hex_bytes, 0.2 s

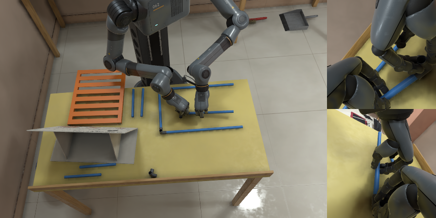R 14 1238 710, 0 100 2, 86 1 -50, 8, tips 17 34 123, 25 58 124, 6 59 124, -14 42 56. L 112 1241 696, 13 99 -2, 10 1 99, 7, tips 16 -33 124, 24 -56 124, 6 -56 124, -14 -43 56. Base. Camera 2051, -5 86 50, 100 6 0

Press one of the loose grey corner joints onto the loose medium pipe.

800800800800800800FFF80080080080080080080080080080080080081F7FD8448068B47FEFFF800800800800800800800800800800800800800800800
